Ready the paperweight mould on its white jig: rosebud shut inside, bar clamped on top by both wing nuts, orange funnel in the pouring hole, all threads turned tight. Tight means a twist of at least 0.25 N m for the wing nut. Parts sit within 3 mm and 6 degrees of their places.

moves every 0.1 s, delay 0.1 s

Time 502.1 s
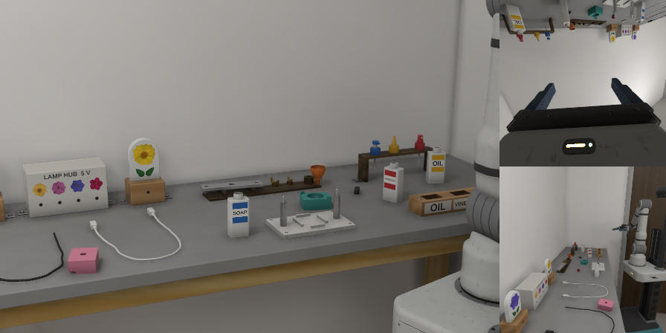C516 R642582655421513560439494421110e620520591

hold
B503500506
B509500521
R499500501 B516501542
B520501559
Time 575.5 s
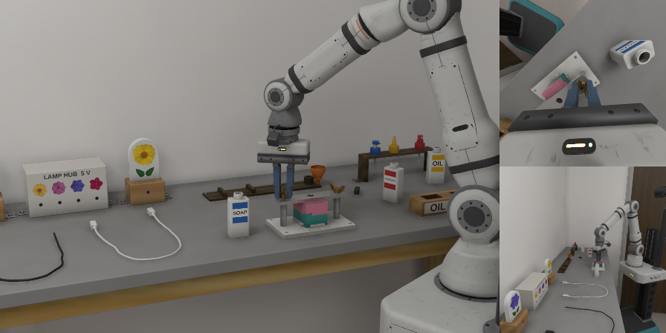C516 R520633656500600499405500531015e585525615

R500501500500555499500
R500501500500556499500
R500501500500556500500
R500501500500552500500
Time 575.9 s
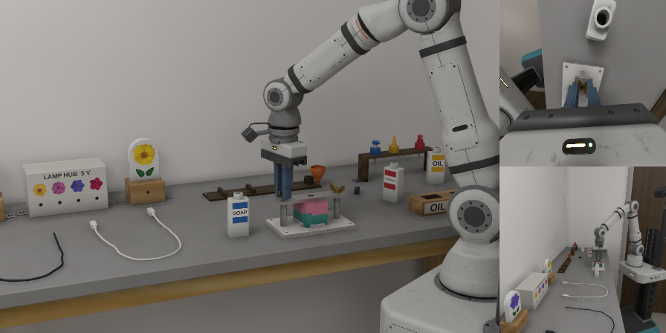C516 R520633656500600499454501589015e585525615

R500501500500534500500
R500501500500514499500
hold
hold
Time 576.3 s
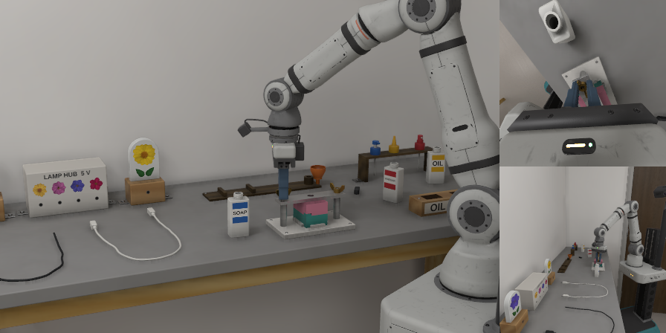C516 R520633656500600499502501600015e585525615

R500501500500500500530
hold
hold
hold
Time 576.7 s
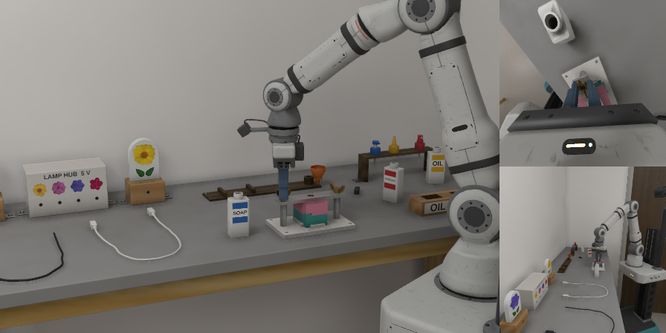C516 R520633656500600499503501600021e585526615

hold
hold
R499499501
R493496505
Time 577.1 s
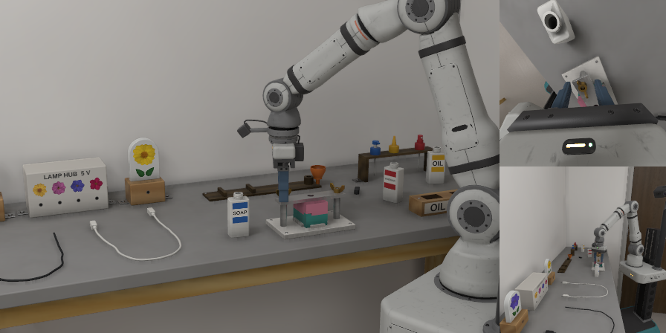C516 R520633656501600499502501600045e585526615

R488492511500501500500
R487494517500504500500
R491498520500508500500
R502500521500510500500
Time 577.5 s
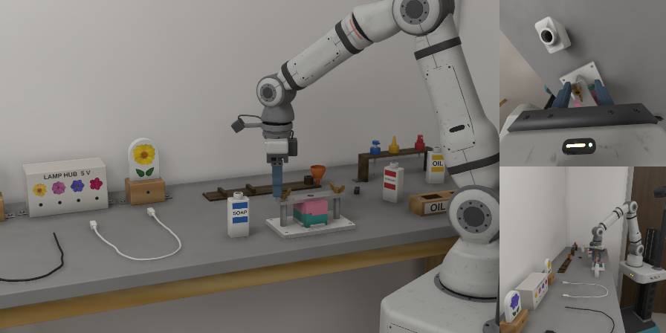C516 R516631660501600499505501600045e582527617

R513500520501511500500
R527500510501511500500
R534500497500510500500
R528499485500510500500
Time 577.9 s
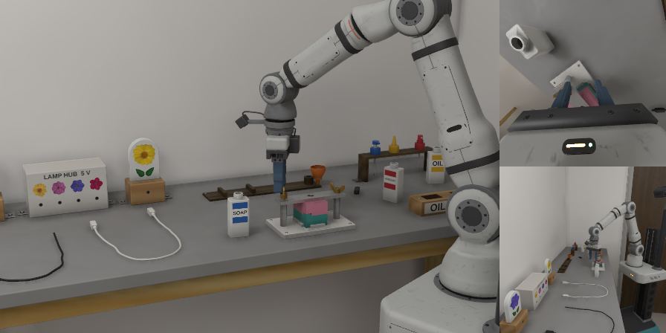C516 R520631667500600499520501598045e583527619

R516499478500510500500
R499500477500510500500
R487501482500510499500
R477500494500510499500
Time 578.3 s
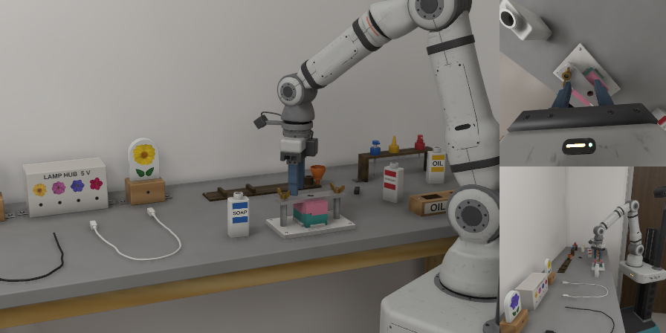C516 R527631660500600499534501594044e590524614

R472501508500510500500
R480501519500510501500
R494501523500511500500
R511499519500511500500
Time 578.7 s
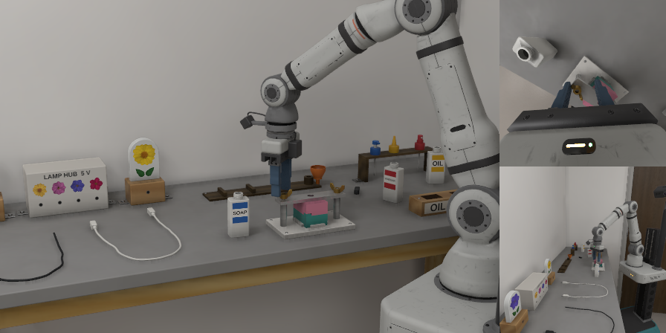C516 R518631662500600499547500588045e583526617

R520499512500510500500
R528500497500510500500
R530500483501510500500
R520499474501510500500
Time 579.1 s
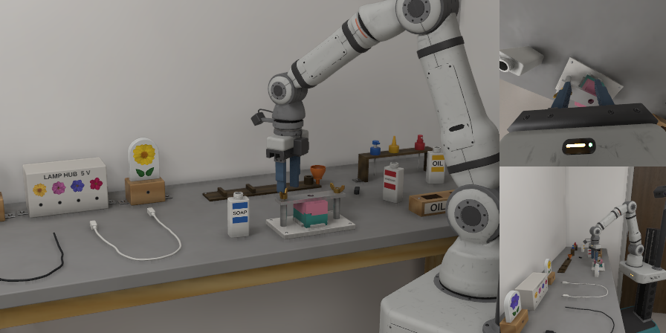C516 R524632666500600499560501580045e586526618

R505499473500510500500
R489500481499510500500
R481501490499510499500
R477501505500510499500
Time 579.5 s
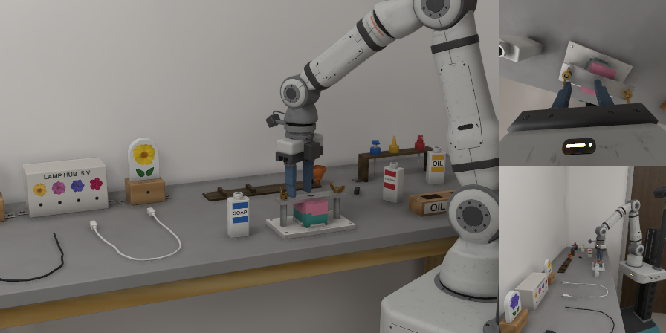C516 R528631657500600500571500570044e591523612

R478501518500511500500
R489501526500511501500
R504501524500510501500
R518500513500510500500
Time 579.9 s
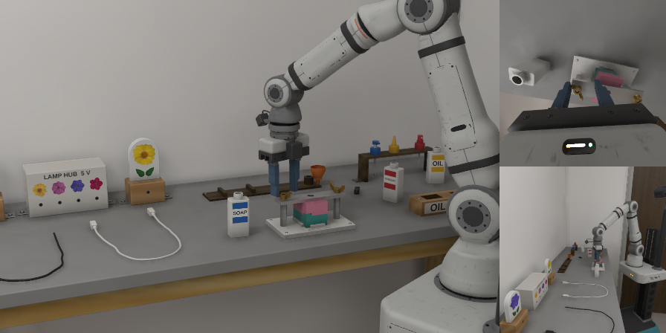C516 R520632662501600499581500558045e585526617

R524499501501511500500
R524499485501511500500
R520499472500510500500
R507499468500510499500
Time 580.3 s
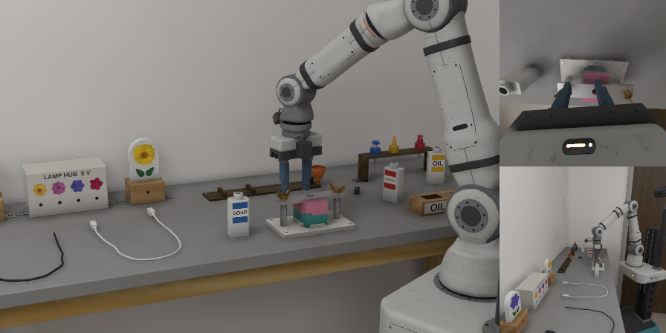C516 R528632663500600500589500545045e590524615

R493500474500510499500
R481501487500510500500
R478501499499510500500
R481500515500510500500
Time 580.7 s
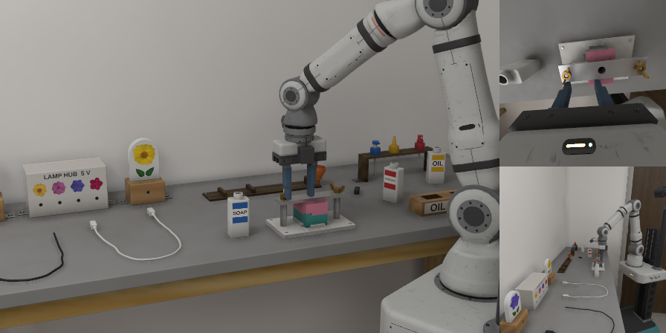C516 R527632653500600500595500532044e591523611

R487501526500509500500
R495501525500506501500
R500501515
R499501499
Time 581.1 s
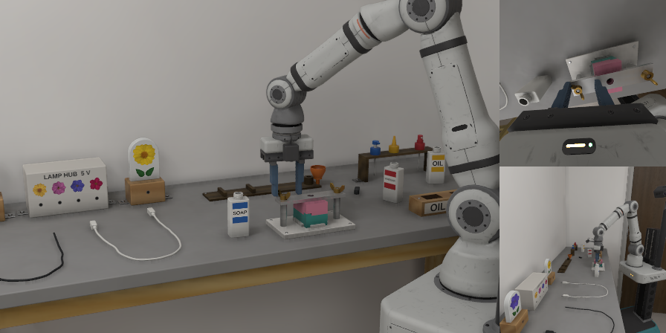C516 R522632661500600499598500520045e586526616

R494501489
R494502486
R496502488
R499501493
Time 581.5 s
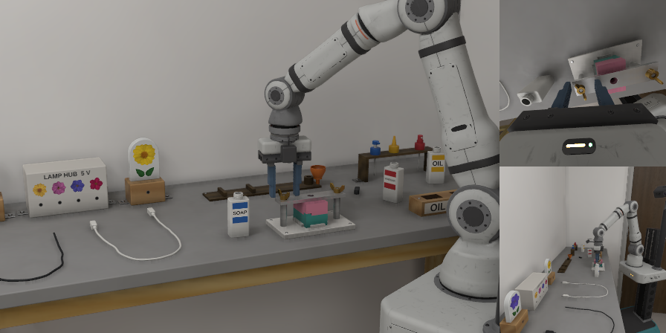C516 R520633658500600499598500520045e585526616

hold
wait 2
R500500500500500500460
R500500500500500500460
R500500500500500500460
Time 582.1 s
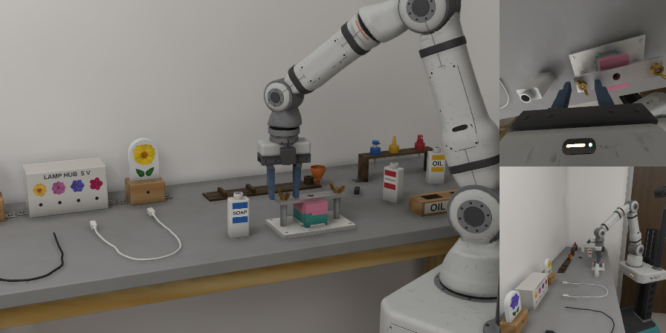C516 R520633657500600499598500520045e585525615

hold
R500499500500500500465
hold
hold
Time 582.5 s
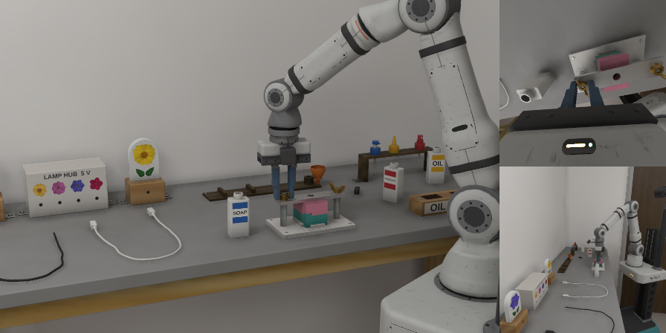C516 R520633657500600499598500520017e585525615

hold
R500500500500512500500
R500500500500532500500
R500500500500548499500
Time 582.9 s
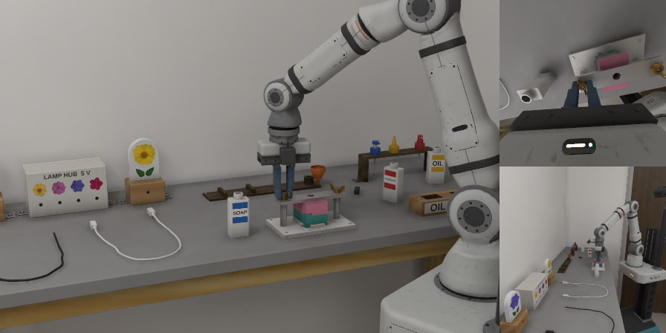C516 R520633657500600499599500514015e585525615

R500500500500553499500
R500500500501554500500
R500500500501555500500
R499500500500544500500
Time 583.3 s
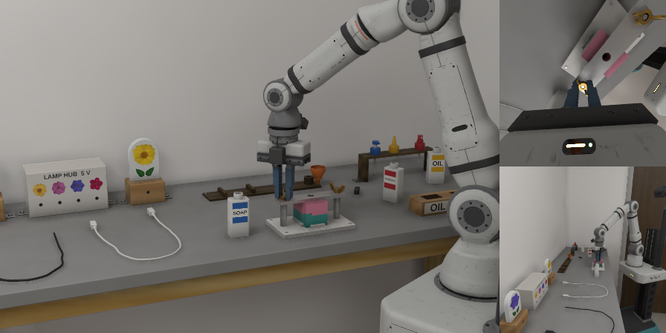C516 R520633657500600499585499447015e585525615

R499500500500524500500
hold
hold
hold
